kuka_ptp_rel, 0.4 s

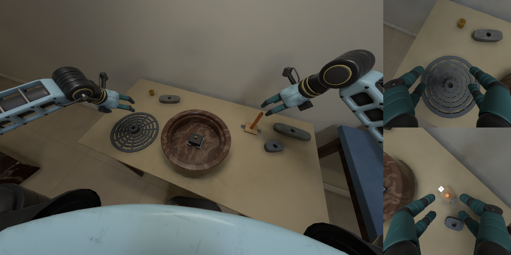R joints 53 62 -40 112 76 -89 100, 505 -264 190, 32 18 -93, 50 -87 0, 44, tips 19 -29 131, 19 31 131, -19 30 131, -19 -30 131. L joints 79 89 -82 127 -115 69 -38, 467 361 155, 48 8 -87, 16 -99 0, 83, tips 19 49 131, 19 -50 131, -19 -50 131, -19 50 131. Torso joints 635. Base. Head 7 56. Camera 123 9 563, 55 7 -83, 12 -99 0

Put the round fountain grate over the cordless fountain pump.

R: PTP_REL {A1 5.94, A2 -7.87, A3 -6.31, A4 -13.27, A5 -0.14, A6 -9.31, A7 -31.52}
R: GRIP(0.0)
R: SET_thumb({thumb_x 0.0, thumb_y 20.6, thumb_z -6.4})
R: SET_index({index_x 0.0, index_y -29.0, index_z -9.7})
R: SET_middle({middle_x 0.0, middle_y -28.2, middle_z -9.7})
R: SET_ring({ring_x 0.0, ring_y 28.1, ring_z -9.7})
L: PTP_REL {A1 -6.40, A2 -3.27, A3 -3.96, A4 0.72, A5 -11.58, A6 -2.00, A7 13.08}
L: GRIP(40.4)
L: SET_thumb({thumb_x 0.0, thumb_y -18.2, thumb_z -2.0})
L: SET_index({index_x 0.0, index_y 25.4, index_z -3.0})
L: SET_middle({middle_x 0.0, middle_y 25.4, middle_z -3.0})
L: SET_ring({ring_x 0.0, ring_y -25.4, ring_z -3.0})
